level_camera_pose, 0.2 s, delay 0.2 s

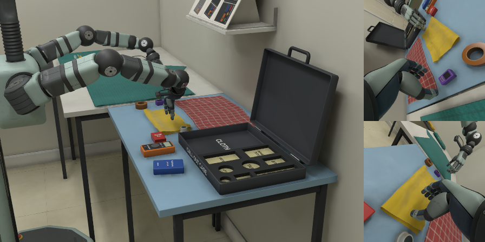R -63 618 1634, -1 100 3, -31 -3 95, 48, tips 13 9 104, 18 70 106, 3 70 105, -10 70 102. L -109 592 1958, 15 99 9, -55 0 83, 49, tips 12 -9 104, 18 -70 105, 3 -70 105, -11 -70 102. Base. Camera 1484, -1 37 93, 100 2 0
R484654659499600503469497595048t500500500i500500500m500500500r500500500 L473648739515599509445500583049t500500500i500500500m500500500r500500500 B500500500

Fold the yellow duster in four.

R481654658499600503469497595049m500499500 L473648740515599509445500583048 B513498500
